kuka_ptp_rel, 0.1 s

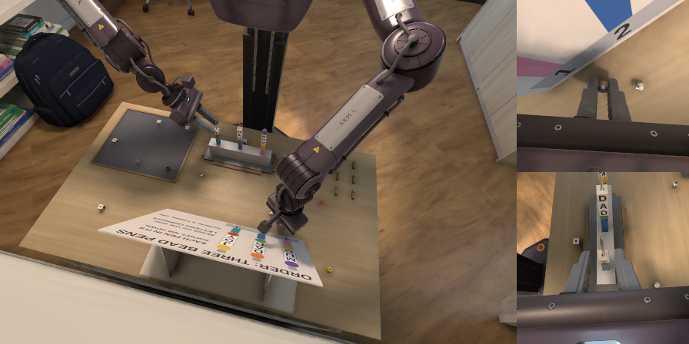R joints 83 64 -121 123 -24 8 -134, 335 -74 202, -3 71 -71, 100 4 0, 28. L joints 80 25 -118 65 -57 4 -85, 546 195 86, 0 0 -100, -63 -78 0, 11. Torso joints 735. Base. Camera 799 142 786, -50 -7 -86, -22 97 5

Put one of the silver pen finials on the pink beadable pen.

R: PTP_REL {A1 0.35, A2 3.11, A3 -0.25, A4 1.36, A5 -0.37, A6 1.14, A7 -1.10}
L: PTP_REL {A1 1.19, A2 1.70, A3 1.67, A4 3.22, A5 -2.13, A6 -1.10, A7 4.52}
L: GRIP(0.1)
